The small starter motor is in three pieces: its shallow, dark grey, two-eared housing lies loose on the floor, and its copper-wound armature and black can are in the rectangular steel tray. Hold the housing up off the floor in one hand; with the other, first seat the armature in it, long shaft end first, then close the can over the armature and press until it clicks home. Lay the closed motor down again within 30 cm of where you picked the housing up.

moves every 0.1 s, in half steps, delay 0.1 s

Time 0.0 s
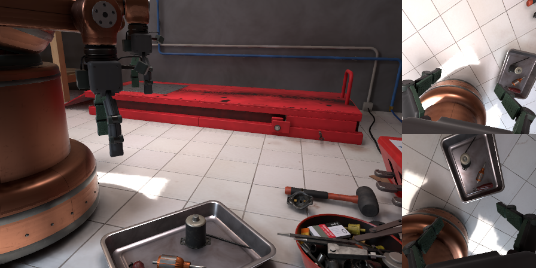C518 R455555396500600500547500412138e379476353 L456540488500600500547500412138e409479563

hold
R498506499 L498506499e488520491
R496520499e507508492 L498522499e469560475
R496540499499500502500e511518487 L497542497499500502500e452602458
R496558499e517526485 L498560499e442626445
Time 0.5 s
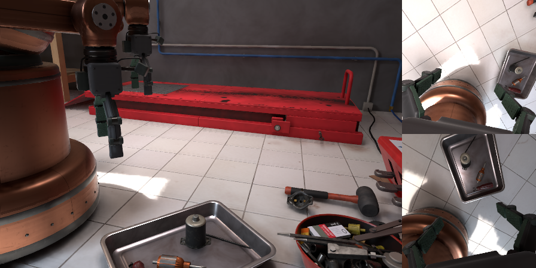C518 R455557396500600500547500412138e379477352 L455542487500600500547500412138e405485561

R498568499e516532487 L498570499e439632437
R500564500e514532491 L499566502e445624438
R502558501e513530490 L500558500e448618435
R504544501501500498500e511526487 L501542503e453610428
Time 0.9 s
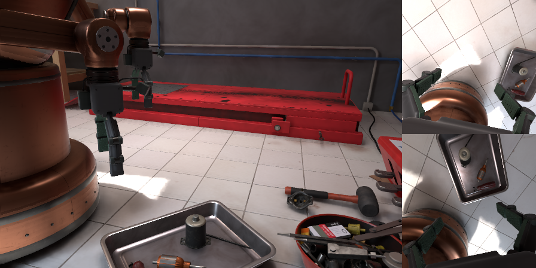C518 R455568396499600500547500412138e382482350 L455553487499600499547500412138e396505551

R504526501e510514487 L502522501501500496500e454586426
L502508501e466552444
L502500501e481520467
R500500500 L500500500503500499500
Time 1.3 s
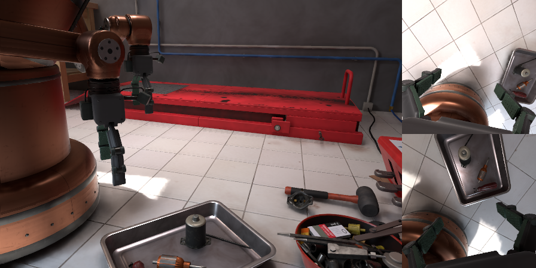C518 R455571396500600500547500412138e383484349 L455556488500600499547499412138e390516542

hold
hold
hold
R515508506500492500460 L491510522500508500460
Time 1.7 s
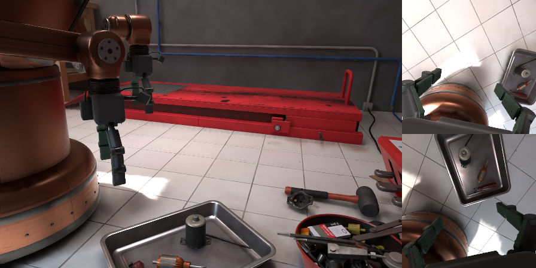C518 R455571396500600500547500412138e383484349 L455556488500600500547500412138e390516541

R531516510500482500460 L483520545500518500460
R554526517500468500460 L468534576500532500460
R567532522500458500460 L462542592500540500460
R576536525500454500463 L454548607500546500460
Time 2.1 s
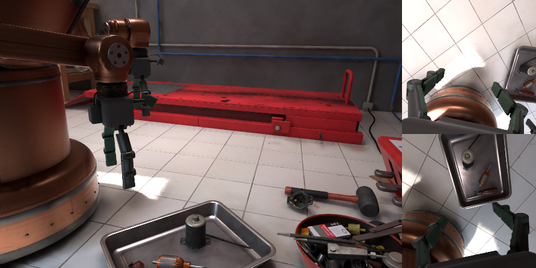C518 R462574398500600500558500419114e393488347 L452560497500600500535500406118e385514551

R580538527501452498500 L452552612499548502460e440450620
R582540526501450498500 L451552614499550502460
R582540526500450500500 L451552614499550502460
R582540526500450500500 L451550614500550500460
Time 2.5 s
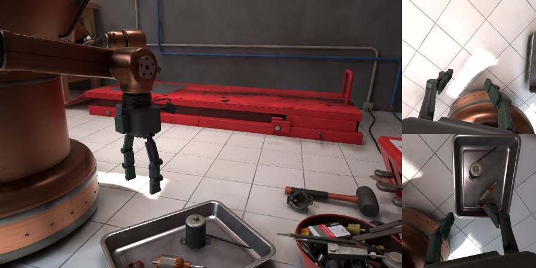C518 R474581402500600500578500437086e410493345 L444568514500600500508500400082e375506570

R582538526500450500500 L453550610500548500460
R580538527500450500500 L458542597500542500460
R582538528501450498500 L468534578500532500465
R582538528501452498500 L478520550500520500500
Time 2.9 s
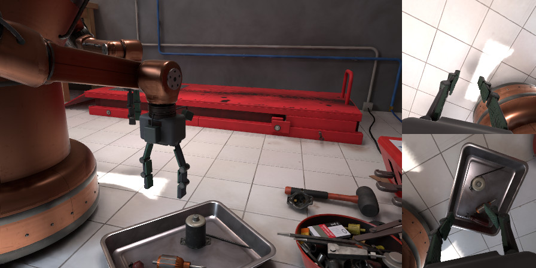C518 R487587406500600500592500461086e428496345 L438575530500600500484500401045e367496582

R582540526501452498500
R579550524502454501500 L496504509500504500500
R573560522500456500500
R554568517500468500500 L500500500
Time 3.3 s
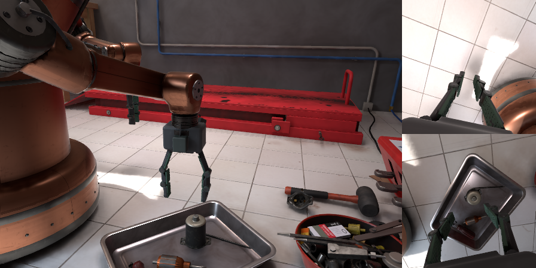C518 R500595410500600500599500486086e443497349 L436577533500600500480500402028e365494585

R530566512
R511548504501492498500
R502528501
hold
